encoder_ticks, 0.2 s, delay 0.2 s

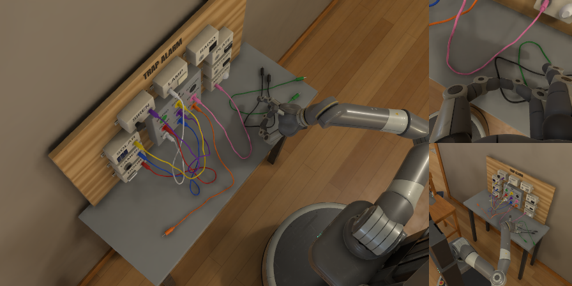R joints 87 93 108 132 110 -76 -54, 567 -44 40, 58 34 -74, 54 -84 3, 0, tips 0 -12 158, 30 94 177, 0 6 161, -30 95 176. Torso joints 495. Base. Camera 234 574 1490, 26 -28 -92, -70 -71 3
3035,3102,3279,3552,3303,1179,1428,0,0,-12,158,30,94,177,0,6,161,-30,95,176,495,0,0,2048

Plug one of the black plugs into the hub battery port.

3035,3102,3279,3552,3304,1179,1428,21,0,-24,158,30,120,160,0,22,160,-30,121,160,496,0,0,2048
